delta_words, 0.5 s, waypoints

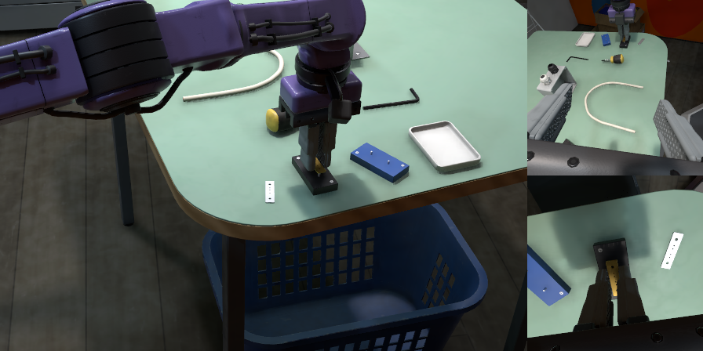R 86 712 945, 0 100 0, -93 0 -37, 12. L -180 479 1322, 57 51 -65, -82 30 -48, 94. Camera 746, 1 62 78, 100 -2 0

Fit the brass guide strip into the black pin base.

R down 5 near 1 cw 1 close 4 L right 0
